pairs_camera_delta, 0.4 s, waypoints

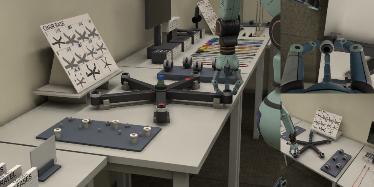R 342 -12 1843, 4 96 28, -76 -15 63, 46, tips 0 -31 146, 27 15 147, -27 16 147. Base. Camera 582, -2 -96 -28

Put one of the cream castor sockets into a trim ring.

position x=-12 y=-26 z=-21 grip=-9 thumb thumb_x=+0 thumb_y=+4 thumb_z=+0 index index_x=-5 index_y=-2 index_z=+0 middle middle_x=+4 middle_y=-3 middle_z=+0 | base forward=+0 left=+0 turn_left=+0.0
